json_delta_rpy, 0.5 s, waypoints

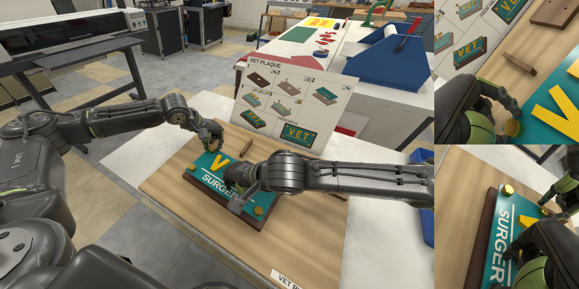R 360 96 72, 1 0 -100, 49 87 1, 19, tips 15 23 125, 15 71 126, 6 44 75, -10 40 66, -21 39 60. L 498 230 75, 0 1 -100, -87 49 0, 5, tips -1 -32 125, 31 -60 126, 6 -45 69, -10 -42 62, -21 -41 56. Base. Camera 95 33 528, 65 29 -70, 40 -92 0

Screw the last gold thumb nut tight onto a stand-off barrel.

{"right": {"position": {"x": -0.7, "y": -1.8, "z": -15.5}, "rotation": {"roll": -0.2, "pitch": 0.1, "yaw": -0.1}, "grip": 0.16, "thumb": {"thumb_x": 1.5, "thumb_y": 3.5, "thumb_z": 0.2}, "index": {"index_x": -1.0, "index_y": 0.0, "index_z": -1.0}, "middle": {"middle_x": -0.1, "middle_y": 0.0, "middle_z": 0.1}, "ring": {"ring_x": 0.0, "ring_y": 0.0, "ring_z": 0.1}, "little": {"little_x": 0.2, "little_y": 0.0, "little_z": 0.1}}, "left": {"position": {"x": 0.6, "y": 0.1, "z": -0.8}, "rotation": {"roll": 0.0, "pitch": 0.1, "yaw": 0.0}, "grip": 0.15, "thumb": {"thumb_x": 16.1, "thumb_y": 4.8, "thumb_z": -0.8}, "index": {"index_x": -15.2, "index_y": -6.1, "index_z": -0.4}, "middle": {"middle_x": -0.1, "middle_y": -0.1, "middle_z": -0.6}, "ring": {"ring_x": -0.1, "ring_y": 0.0, "ring_z": 0.2}, "little": {"little_x": 0.4, "little_y": 0.0, "little_z": 0.0}}, "base": {"forward": 0.1, "left": 0.0, "turn_left": 0.0}}
